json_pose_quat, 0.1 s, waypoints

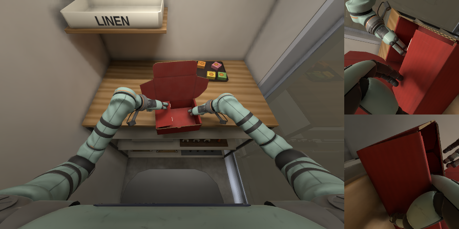R 476 -125 838, 46 5 -89, -10 99 0, 6, tips 11 31 104, 18 48 104, 4 50 104. L 449 74 915, 43 5 -90, -17 99 -3, 70, tips 12 2 104, 18 -81 105, 3 -80 105. Base. Head 0 52. Camera 112 1 1389, 54 0 -84, 0 -100 0
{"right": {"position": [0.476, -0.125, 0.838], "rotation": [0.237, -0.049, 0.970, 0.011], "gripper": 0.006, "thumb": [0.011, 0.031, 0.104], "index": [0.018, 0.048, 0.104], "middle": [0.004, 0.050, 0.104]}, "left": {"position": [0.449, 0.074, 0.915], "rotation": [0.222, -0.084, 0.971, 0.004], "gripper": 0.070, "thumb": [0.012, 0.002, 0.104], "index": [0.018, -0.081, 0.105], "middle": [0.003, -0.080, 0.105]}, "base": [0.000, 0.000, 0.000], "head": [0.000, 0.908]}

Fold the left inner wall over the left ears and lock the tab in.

{"right": {"position": [0.476, -0.126, 0.833], "rotation": [0.237, -0.048, 0.970, 0.016], "gripper": 0.000, "thumb": [0.013, 0.040, 0.101], "index": [0.018, 0.043, 0.102]}, "left": {"position": [0.453, 0.069, 0.900], "rotation": [0.237, -0.060, 0.969, 0.019], "gripper": 0.058, "thumb": [0.013, -0.009, 0.105], "index": [0.018, -0.073, 0.106], "middle": [0.003, -0.077, 0.105]}, "base": [0.001, 0.000, 0.000], "head": [0.007, 0.905]}
